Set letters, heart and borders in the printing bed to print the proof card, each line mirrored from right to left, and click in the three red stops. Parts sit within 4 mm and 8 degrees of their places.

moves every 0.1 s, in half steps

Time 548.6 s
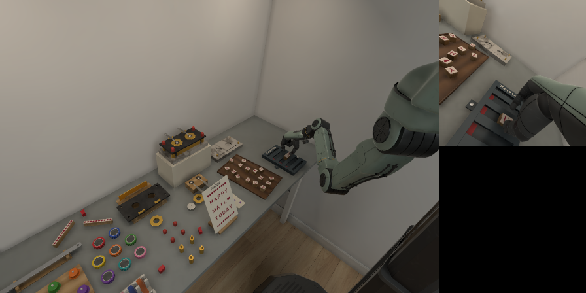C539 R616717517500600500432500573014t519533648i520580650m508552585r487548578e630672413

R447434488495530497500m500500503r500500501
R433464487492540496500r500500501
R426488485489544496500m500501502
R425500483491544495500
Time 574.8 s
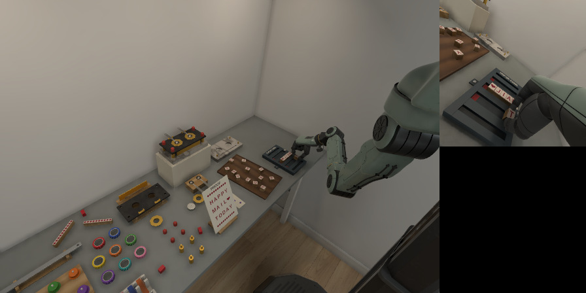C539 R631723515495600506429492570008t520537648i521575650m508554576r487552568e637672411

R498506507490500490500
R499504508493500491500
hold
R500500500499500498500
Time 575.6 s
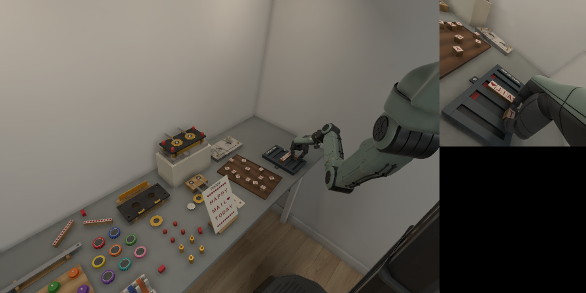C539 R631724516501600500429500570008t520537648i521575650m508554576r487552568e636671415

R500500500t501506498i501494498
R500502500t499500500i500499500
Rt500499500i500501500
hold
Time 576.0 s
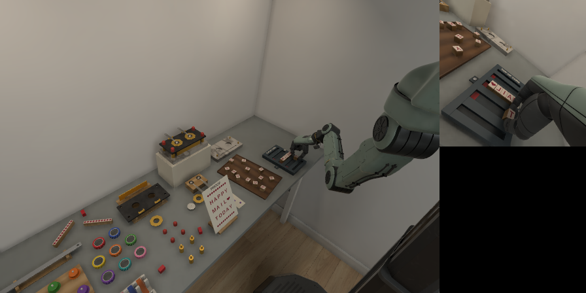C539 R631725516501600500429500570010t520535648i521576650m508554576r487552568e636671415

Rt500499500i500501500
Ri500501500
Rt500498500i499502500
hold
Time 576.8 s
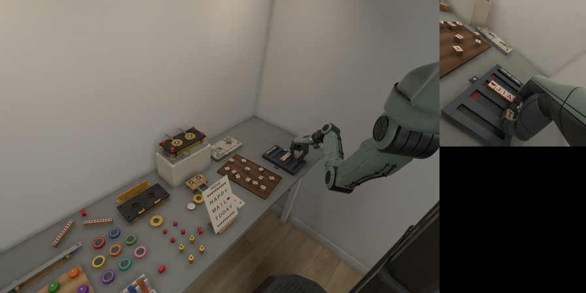C539 R631725516501600500429500570013t519533648i521579650m508551579r487550572e636671415

R494446499m500501504r500499503
R476418499m500500503r500499504
R451406496500498500500m500500503r500499504
R413428493498496501500m500500503
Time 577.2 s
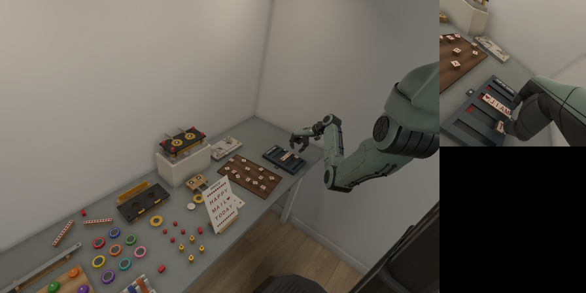C539 R626708516501600501429500570014t519533648i521580650m508552586r487548578e634670416

R383460491497494500500m500500503r500500502
R369486489497494500500
R367498491496494501500m500501502
R366504489497494502500
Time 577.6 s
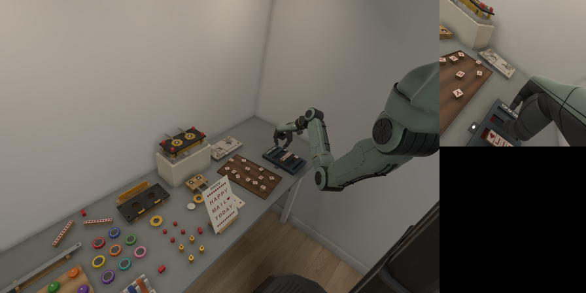C539 R602703514501600499426501567014t519533648i521580650m508552588r487548579e625671416

R368506488498494501500
R368508485500494500500
R368508485501494502500
R369510484
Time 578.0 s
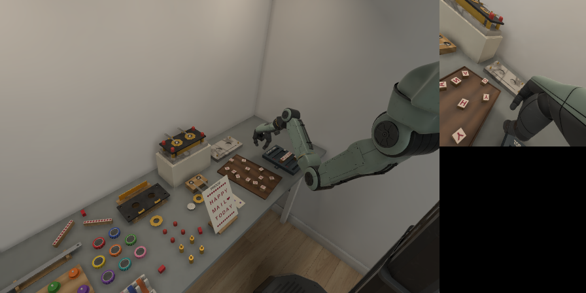C539 R569705511502600498423503563014t519533648i521580650m508553589r487548579e614670416

R372512484501496502500
R375516484502496503500
R385522484502496503500
R412526486
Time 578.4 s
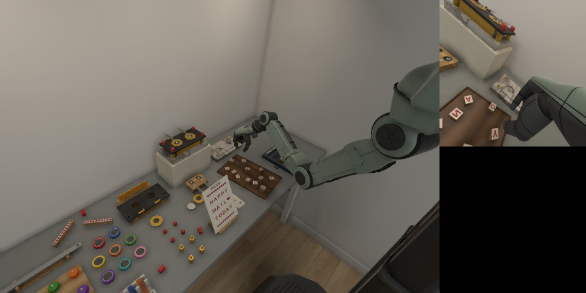C539 R542709508501600499421502561014t520533648i521580650m508553589r487549579e603667417

R443526492504498502500
R472518497
R494506499
hold
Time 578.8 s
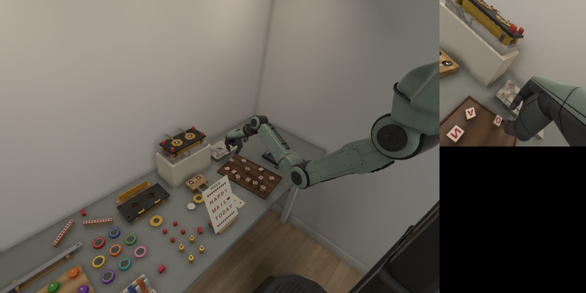C539 R533712506501600500420501560014t520533648i521580650m508553589r487549579e600667417

hold
hold
R498530497
R495558491498500501500
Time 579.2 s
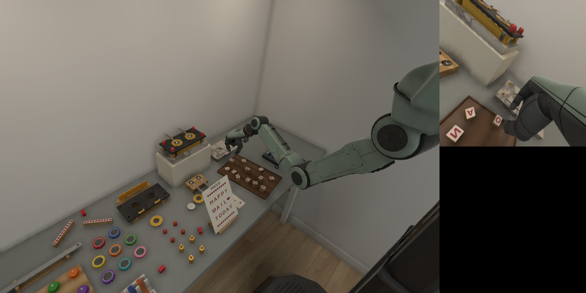C539 R534713507500600501420500561014t520533648i521580650m508553589r487549579e600667416

R495562491
R496550495
R498534497
R499520498
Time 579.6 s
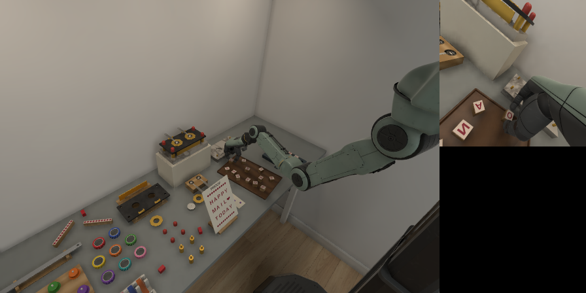C539 R533726505500600499420500560014t520533648i521580650m508553589r487549579e600668415

R500508500
hold
hold
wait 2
R500502500t500502500i500497500
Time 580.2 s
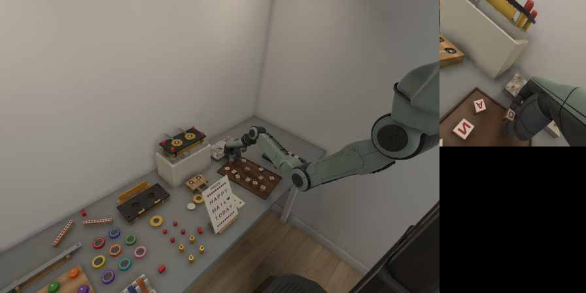C539 R533727505500600500420500560014t520533648i521580650m508553589r487548579e600668415

Rt500503500i500495500
Rt500503500i500495500
Rt500503500i501495500
Rt500501500i500497499
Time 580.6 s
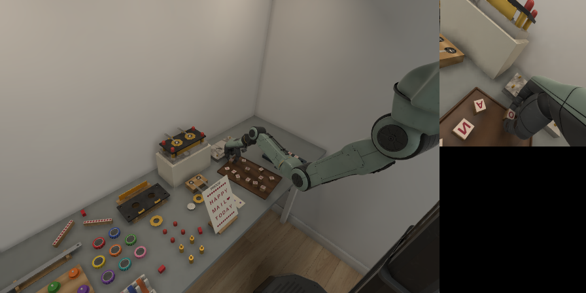C539 R533727505500600500420500560010t520535648i521575651m508553589r487548579e600668415

Rt500506499i501493498m500500498r500500498
Rt501512497i502488496m500499496r500500496
R500496500t501513496i502488496
R500476500t502514496i502487496m500500496r500500496
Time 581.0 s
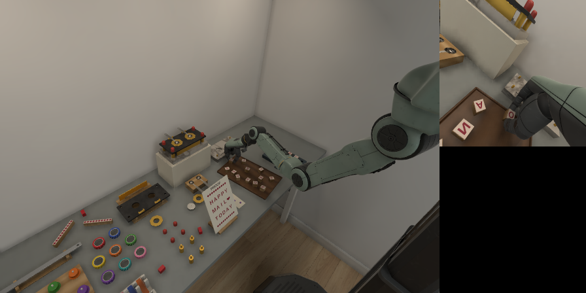C539 R533726505500600500420500560008t519536648i521574650m508552586r487549576e600668415

R503450500m500500496r500500497
R512422503m500500496r500500497
R531406504500502500500m500500496r500501497
R563416506499502498500
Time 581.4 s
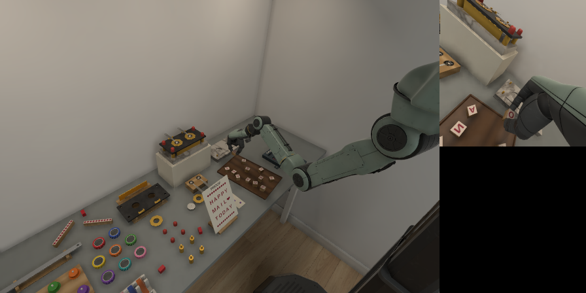C539 R538709506500600501421499561008t520536648i521574650m508552580r487549571e601668415

R596440511498502497500m500500496r500501497
R615468513495504497500
R624490514493504495500m500501497r500501498
R624502514493504495500
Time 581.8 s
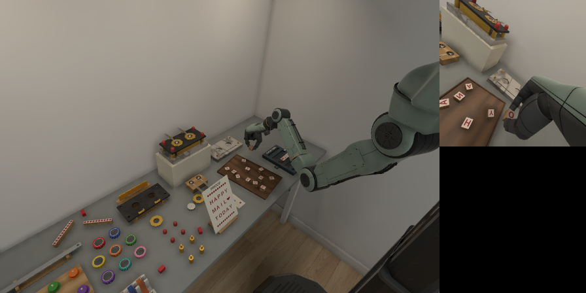C539 R559703508502600498422502563008t520536648i521574650m509553577r487550569e610670415

R625506513493504495500m500502499r500502498
R624508511493504495500
R626508510496504495500
R626508510496504495500
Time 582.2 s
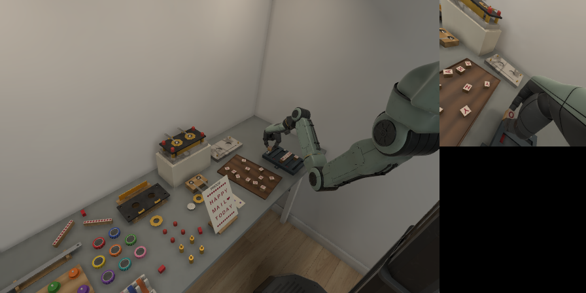C539 R587704510504600495424507565009t520536648i521574650m509554576r487552567e620671416

R626508510496506495500
R623510510499506496500
R620516507499504496500
R609530505499504496500
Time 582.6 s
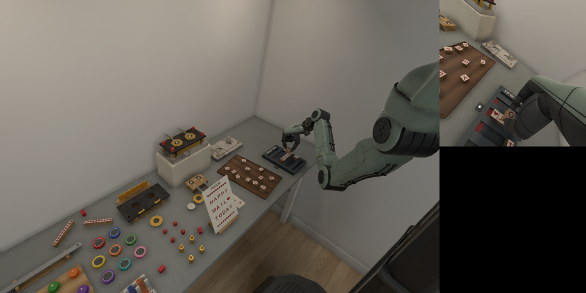C539 R617707512506600493427509568009t520536648i521574650m509554576r487552567e629670416

R592542506499504496500
R552550502
R517548499500502497500
R500532500
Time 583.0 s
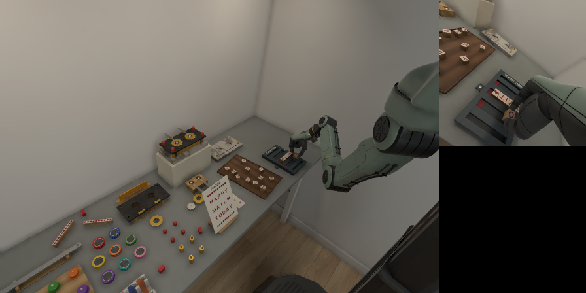C539 R627718512508599492429511569009t520536648i521574650m509554576r487552567e633670416

R497510500
hold
hold
hold
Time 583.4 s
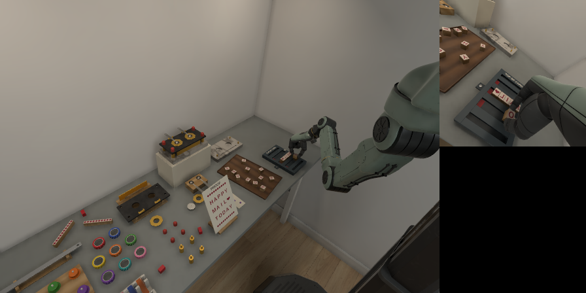C539 R627718512508599493429511569009t520536648i521574650m509554576r487552567e633671415

R497514500502504499500
R497528500502506499500
R497526500502504499500
R498514501
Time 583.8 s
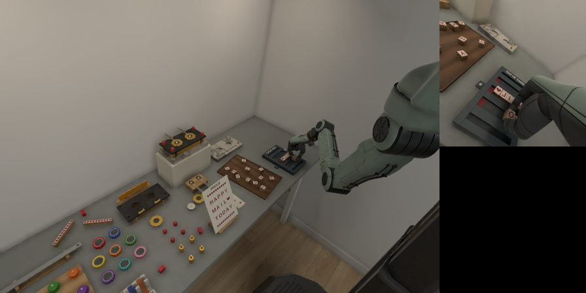C539 R627723512509599493431511572009t520536648i521574650m509554576r487552567e633671414

R498506501
R497502502
R500502500504500505500
R503504498510500510500
